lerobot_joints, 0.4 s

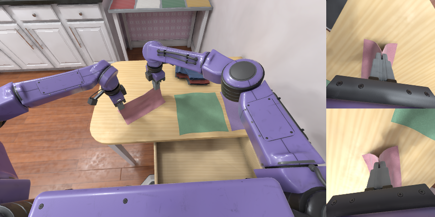R joints 96 1 68 53 -45 -92 -45, 596 7 892, 0 0 -100, -85 -53 0, 2. L joints 94 49 78 108 61 96 152, 480 181 892, 0 0 -100, 84 54 0, 3. Torso joints 732. Base. Head -3 58. Camera 120 -3 1433, 53 -3 -85, -5 -100 0
{"right_j1.pos": 96.4, "right_j2.pos": 0.8, "right_j3.pos": 68.2, "right_j4.pos": 53.4, "right_j5.pos": -44.6, "right_j6.pos": -91.6, "right_j7.pos": -45.3, "right_grip.pos": 3, "left_j1.pos": 94.2, "left_j2.pos": 49.1, "left_j3.pos": 77.7, "left_j4.pos": 107.9, "left_j5.pos": 60.6, "left_j6.pos": 96.4, "left_j7.pos": 151.7, "left_grip.pos": 3, "t1.pos": 731.8, "forward.pos": 0.0, "left.pos": 0.0, "turn_left.pos": 0.0, "pan.pos": -3.1, "tilt.pos": 58.0}

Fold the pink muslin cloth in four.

{"right_j1.pos": 103.4, "right_j2.pos": 7.0, "right_j3.pos": 67.3, "right_j4.pos": 64.3, "right_j5.pos": -40.7, "right_j6.pos": -92.8, "right_j7.pos": -27.2, "right_grip.pos": 1, "left_j1.pos": 99.8, "left_j2.pos": 46.0, "left_j3.pos": 77.3, "left_j4.pos": 100.2, "left_j5.pos": 64.9, "left_j6.pos": 100.1, "left_j7.pos": 130.0, "left_grip.pos": 2, "t1.pos": 731.2, "forward.pos": 0.0, "left.pos": 0.0, "turn_left.pos": 0.0, "pan.pos": -3.1, "tilt.pos": 57.9}
